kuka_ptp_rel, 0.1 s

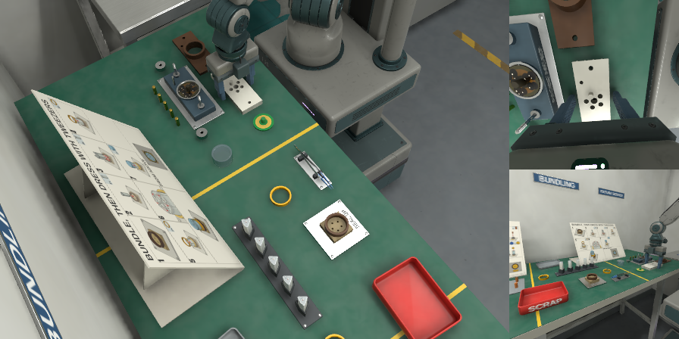R joints -35 -3 -24 142 -3 41 103, 332 49 14, 0 -1 -100, -100 -1 0, 70. Torso joints 345. Camera 697 757 980, -25 -44 -86, -83 56 -5

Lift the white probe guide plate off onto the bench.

PTP_REL {A1 0.02, A2 -0.51, A3 0.13, A4 -0.26, A5 -0.25, A6 0.74, A7 0.28}
